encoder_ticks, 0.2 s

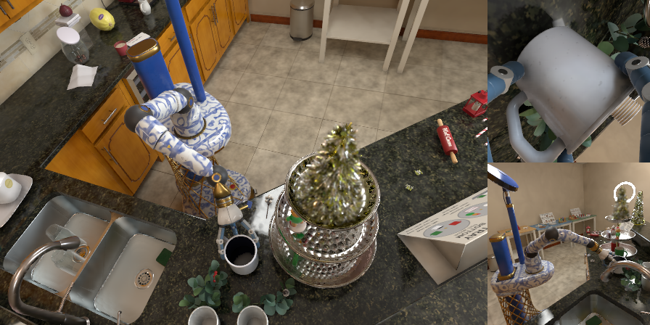R joints 57 54 61 100 -113 39 87, 698 -202 92, 70 -29 -65, 60 -25 76, 107, tips 0 -57 146, 57 26 151, -58 27 151. Torso joints 566. Base. Camera 1078 -340 1110, -51 30 -81, 63 77 -12
2697,2658,2747,3180,765,2495,3034,107,0,-57,146,57,26,151,-58,27,151,566,0,0,2048

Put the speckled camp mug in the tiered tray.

2744,2586,2801,3264,802,2496,3040,92,0,-58,146,43,24,152,-43,26,152,566,0,0,2048
